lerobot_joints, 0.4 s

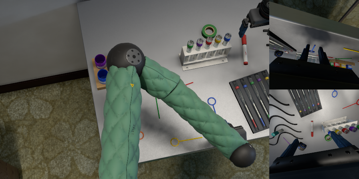R joints 99 64 -88 112 -83 97 -132, 699 -374 240, 0 0 -100, 0 100 0, 110. L joints 97 -10 -117 127 -130 100 -37, 447 -209 16, 71 2 -70, -2 100 0, 30. Torso joints 595. Camera 126 167 1417, 35 -6 -93, -20 -98 -2
{"right_j1.pos": 98.5, "right_j2.pos": 64.4, "right_j3.pos": -88.0, "right_j4.pos": 112.4, "right_j5.pos": -83.2, "right_j6.pos": 97.5, "right_j7.pos": -131.5, "right_grip.pos": 100, "left_j1.pos": 97.0, "left_j2.pos": -9.7, "left_j3.pos": -116.5, "left_j4.pos": 126.8, "left_j5.pos": -130.3, "left_j6.pos": 100.2, "left_j7.pos": -36.6, "left_grip.pos": 28, "t1.pos": 595.4}

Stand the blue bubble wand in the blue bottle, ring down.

{"right_j1.pos": 98.6, "right_j2.pos": 64.4, "right_j3.pos": -87.9, "right_j4.pos": 112.4, "right_j5.pos": -83.2, "right_j6.pos": 97.5, "right_j7.pos": -131.5, "right_grip.pos": 100, "left_j1.pos": 96.9, "left_j2.pos": -9.5, "left_j3.pos": -116.3, "left_j4.pos": 126.8, "left_j5.pos": -129.9, "left_j6.pos": 99.8, "left_j7.pos": -37.0, "left_grip.pos": 0, "t1.pos": 595.3}
